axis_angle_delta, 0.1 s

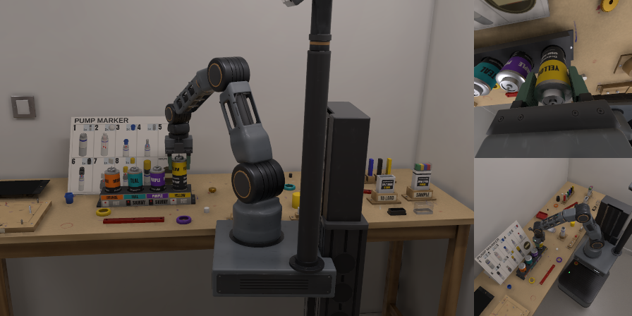R 320 -360 135, 0 0 -100, -99 -12 0, 51. Base. Camera 130 1247 647, -1 -96 -29, -100 1 1

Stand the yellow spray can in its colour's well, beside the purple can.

position: 0.0 0.0 -1.9; rotation: 0.02 -0.97 0.24 0.1; gripper: 4.2
base: 0.0 0.0 0.0
